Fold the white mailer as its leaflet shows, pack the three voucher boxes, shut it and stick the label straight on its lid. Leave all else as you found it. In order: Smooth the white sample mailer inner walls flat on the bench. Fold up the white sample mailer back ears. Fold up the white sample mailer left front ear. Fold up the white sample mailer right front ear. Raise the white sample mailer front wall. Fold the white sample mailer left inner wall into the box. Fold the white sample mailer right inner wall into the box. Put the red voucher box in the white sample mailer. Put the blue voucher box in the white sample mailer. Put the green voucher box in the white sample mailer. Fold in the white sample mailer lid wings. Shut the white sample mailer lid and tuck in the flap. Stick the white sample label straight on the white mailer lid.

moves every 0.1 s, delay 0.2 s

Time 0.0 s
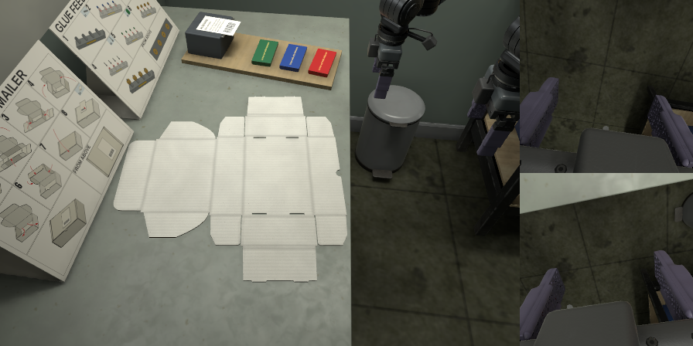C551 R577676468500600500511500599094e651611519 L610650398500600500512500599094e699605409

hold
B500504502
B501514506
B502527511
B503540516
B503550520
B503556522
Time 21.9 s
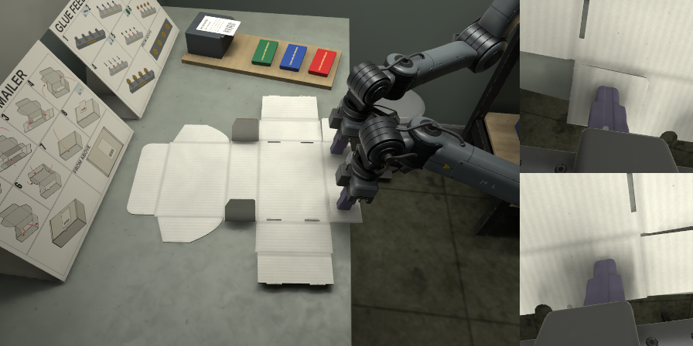C551 R548694425482598501500499600000e634651473 L547694384482598500500500600000e639651354

R502501503
R503501503
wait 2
R500492511500500502500 L501487499500500505500
R499484522500501503500 L499468498500500510500
R500486527 L498456499500501513500
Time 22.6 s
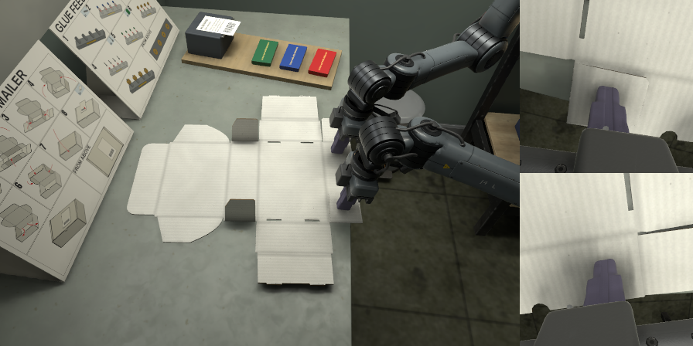C551 R548694426482598500500499600000e634651473 L547694384482598500500500600000e639651354

R499491528500500501500 L497459502500500512500
R499496530 L499489511500500503500
R501499532 L501522519500500494500
R501500533 L501539516500500491500
R501501530 L501542507500500492500
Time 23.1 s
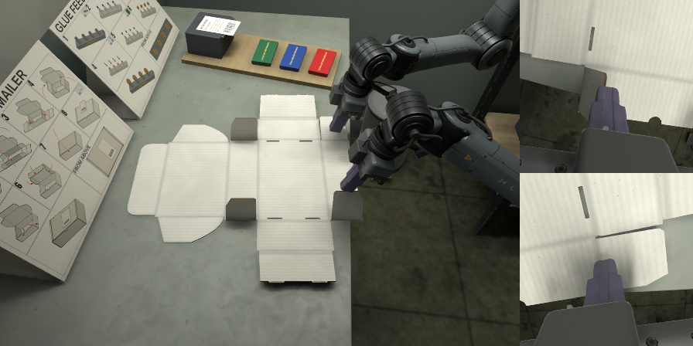C551 R548688440479598500501500600000e640653478 L547678385466594500501500600000e638650344

R501501528 L501532501500500494500
R501500527 L500519500500500496500
R500500518 L500511500
hold
R500500501
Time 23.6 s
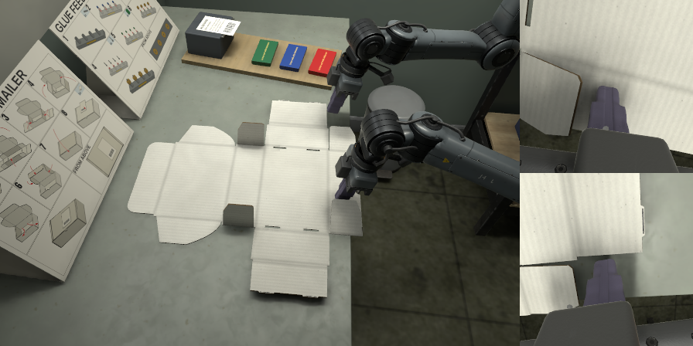C551 R548688457479598500501500600000e645654478 L547695389479598500500500600000e639651356

hold
hold
hold
R500500499
R499500499
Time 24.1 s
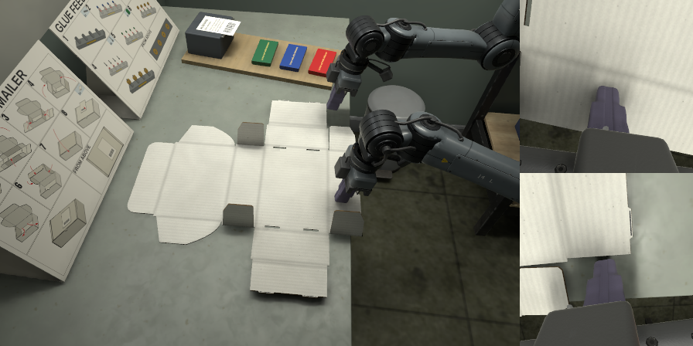C551 R548688459479598500501500600000e646654478 L547695389480598500500500600000e639651356

hold
hold
hold
R507501490500503499500e503500498 L500504501503500500500
R513504481500506498500e504500500 L500504501507500500500
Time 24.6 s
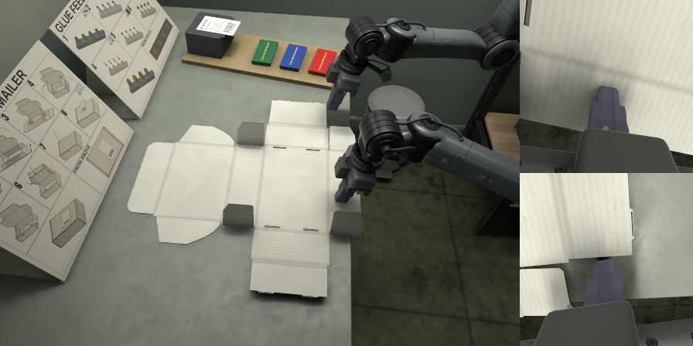C551 R547688458479598501501500600000e645654478 L547695389480598500500500600000e639651356

R513510481500505498500e503501504 L500503501508500500500
R508515487500503498500e502501504 L500503501507500500500
R504516492e501500502 L500504501505500500500
R501513495e500499501
R500508495e499500500
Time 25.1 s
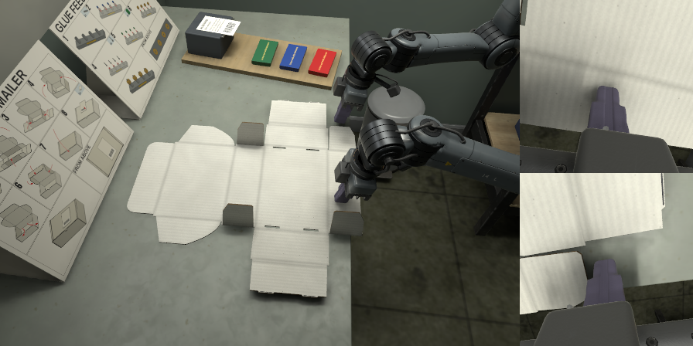C551 R553693450482598502508499600000e646654479 L547695390480597511501489599000e643652363

R499503493e497500499
R498503491499500500500e496500498
R497502489e496500498 L501504499
R498501491e497500497
R499498492
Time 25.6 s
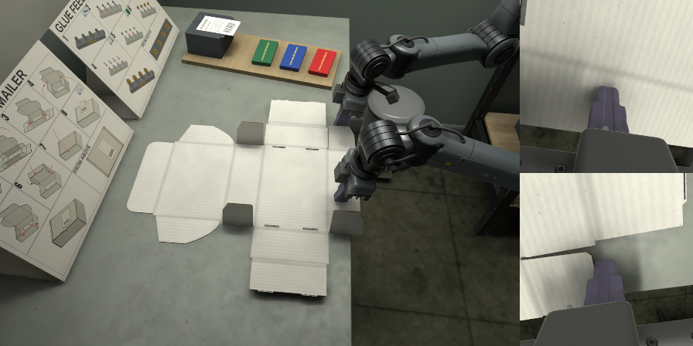C551 R552696448483598502508499600000e645653480 L547695390480597512500488599000e644652365

R499491490
R499483487499500501500 L502504501
R498480483499500504500
R497481479500500508500
R499483475500500507500
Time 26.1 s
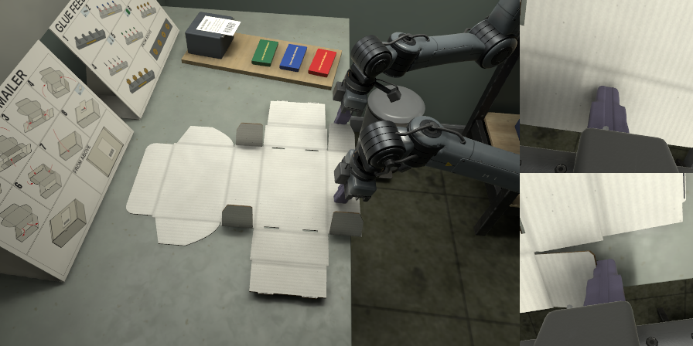C551 R551690445482598503508499600000e643653479 L546695389480597511500488599000e644652364

R501485470499500504500
R501495465
R498501468
R497509470
R498516473
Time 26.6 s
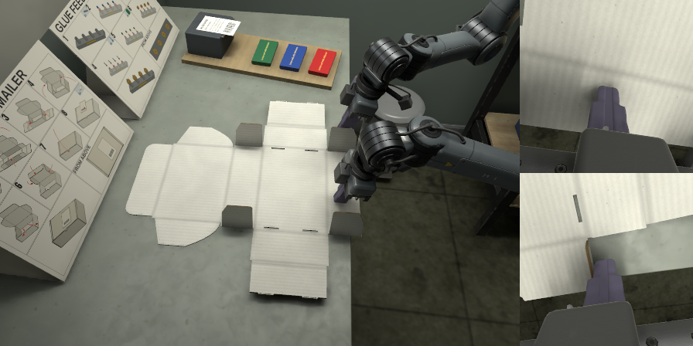C551 R551683430474597503508499600000e637652481 L546695389480597512501488599000e644652365

R499521480499500497500
R500521487499500495500
R501517493499500495500
R501511496499500495500
R501506498
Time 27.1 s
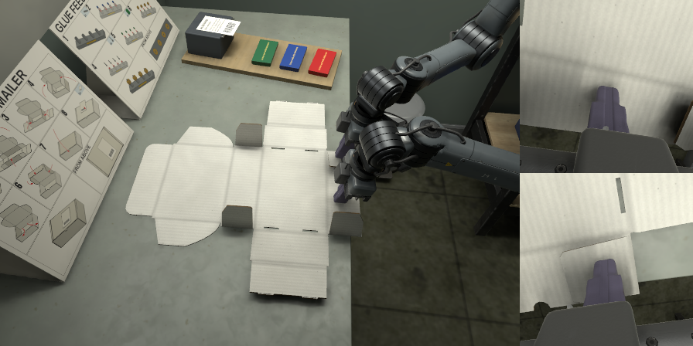C551 R550693419480598502508500600000e632651473 L546695389480597512500488599000e644652365

hold
hold
R501502506500498500500 L504504507500499500500
R501502512500497500500 L506504513500497500500
R502503517500497500500 L507504518501497499500
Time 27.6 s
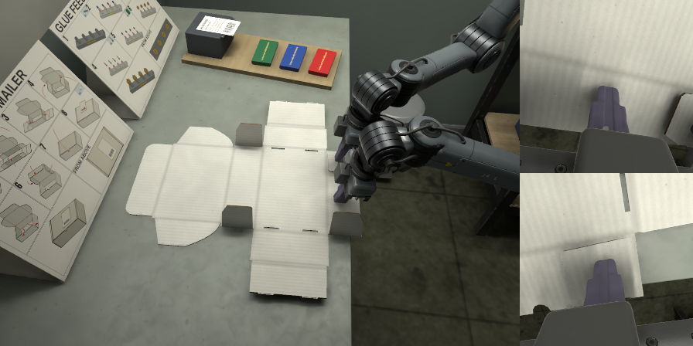C551 R550694418482598502508500600000e632651471 L546695389480597512500488599000e644652365

R502503519500496500500 L507504519501497499500
R502503519501496500500 L507504519501496499500
R501503517501497500500 L507504518501496500500
R501503512 L505504512
R502503506 L504504506
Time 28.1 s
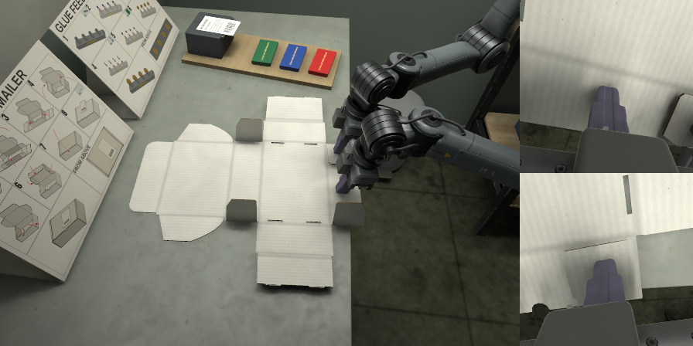C551 R550693425483598500501500600000e636652473 L548695397479597510494489599000e643652364

L503504503
hold
hold
R501484505501500505500
R499465506501501510500
R497455506501501511500
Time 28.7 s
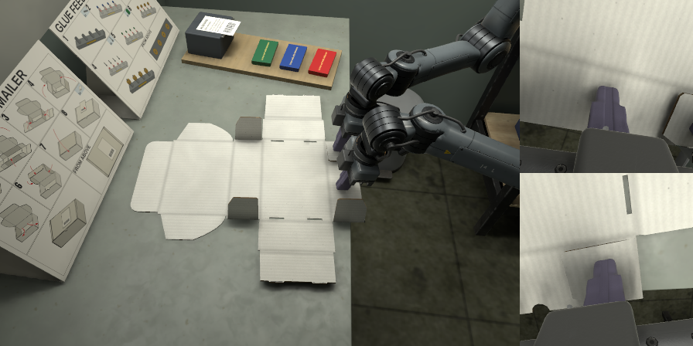C551 R550694427483598499500501600000e637652473 L549695398479597510493488599000e643652364

R494456505502496509519 L503503501500501501510
R488474500505480504500 L504497496500503509508
R482494494509465499539 L506491490499505518514
R481504489511458496500 L507485485498506522500e543506489
R478506489512456495540 L505482485499506523521e548503495
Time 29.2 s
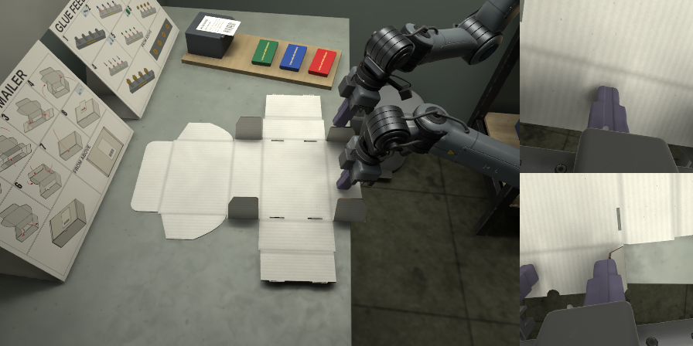C551 R546674429467594500488496599000e634651479 L549694398473596510495488599000e646652363

R477506492512455496540 L503482488499506523500e550499496
R478506493512455496540 L505482487498506523513
R478508492512456495531 L507482486495509524500
R476509492511458494524 L508483487491512524500
R478508494507469494500 L510490493482518519500e522494465
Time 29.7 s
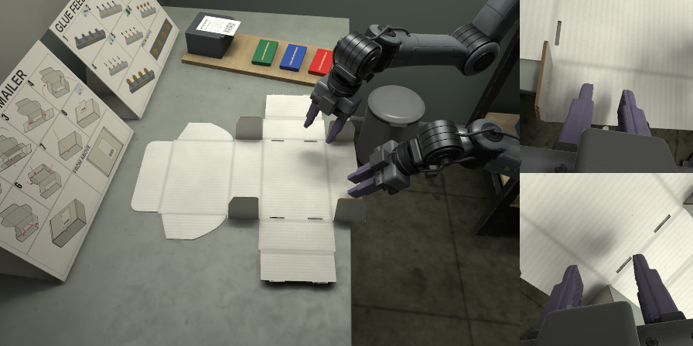C551 R534677424477597497418482554061e624647464 L553685391437577512511494599030e672653358

R483507497504481494500 L512500499471522513500
R487508500502490495500 L511506502466522509500
R489507500501495496500 L511508503464522506500
R490507500500498495500 L510508503464521504500
R490507500500500495500 L510509503464521504500
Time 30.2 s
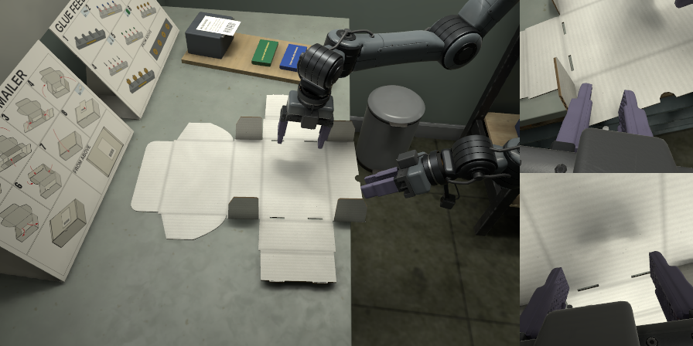C551 R523682421489599500401489502085e607636458 L559682388420559510544546577030e681651339

R489508501500501495500 L510510503464522505500
R489509501500501495500 L510514503465521504500
R493510500500500497500 L505523503474515503500
R497510500500500499500 L500530502484509502500
R500507501 L500521501492504501500
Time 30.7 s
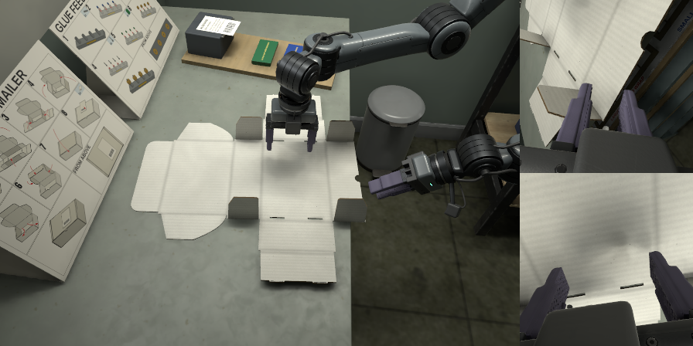C551 R518686421499600501400499502085e599629457 L564687389419558503558580516030e676651334

R500502500
hold
hold
R501512500 L489500500
R501522501 L479501501
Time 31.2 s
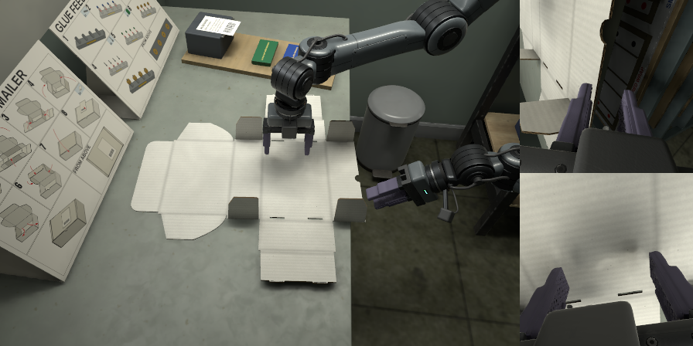C551 R517689421499600501400499502085e597628457 L564695390418557501557582499030e674651334

R500519501 L479500502
R499511500 L485498501500500500492
R501506499 L491492500
L492485499500500500484
L491481500
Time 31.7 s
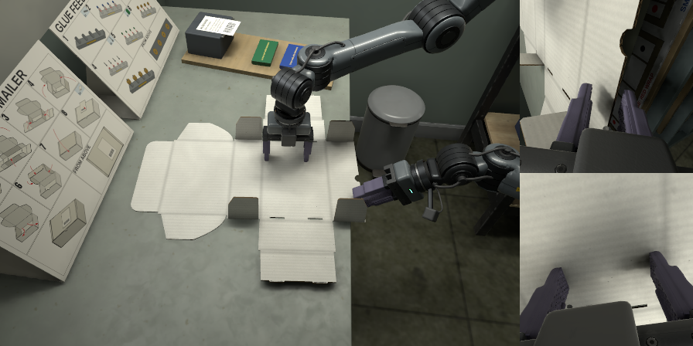C551 R517695421500600501400500502085e596627458 L556695390418557501557582499030e668652336

R502506500 L489481500500500498496
L489485502500500491500
L490489502500500484500
L491492501500500481500
L492493501500500480496
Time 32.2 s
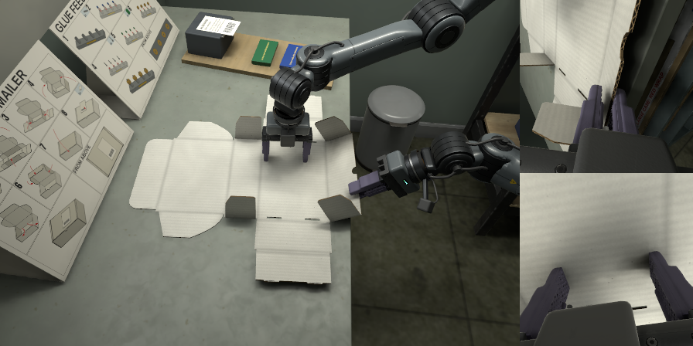C551 R517695421500600500400500502084e596627458 L552688390422563501563578499012e663653338

L492494501499500480500
L492494501499500480500
L492495500500500479500
L492495500500500479495
L491496500499500479500
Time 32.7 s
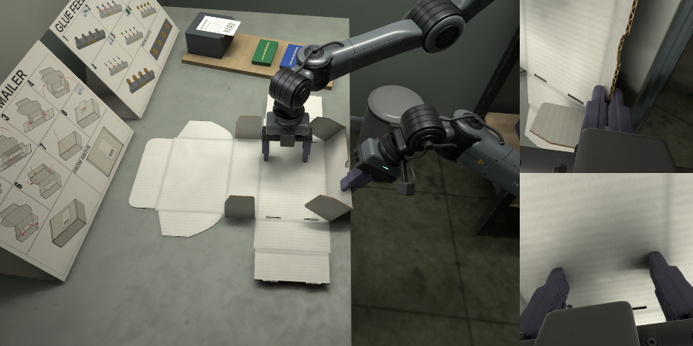C551 R517695421500600500400500502084e596627458 L548685390451587501587549498005e647652345

L493499500499499478500
L493500500499498478500
L494501499499498480500
L498501499499498488500
hold
